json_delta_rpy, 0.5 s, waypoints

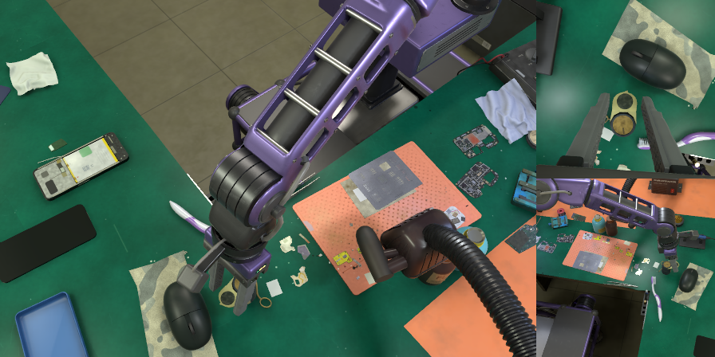R 613 303 62, 23 4 -97, 13 -99 -1, 40. Camera 695 508 738, -31 -41 -86, -79 62 -1

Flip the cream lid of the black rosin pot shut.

{"arm": {"position": {"x": -0.7, "y": 0.7, "z": -2.0}, "rotation": {"roll": -0.4, "pitch": 0.3, "yaw": 0.0}, "grip": 0.00}}
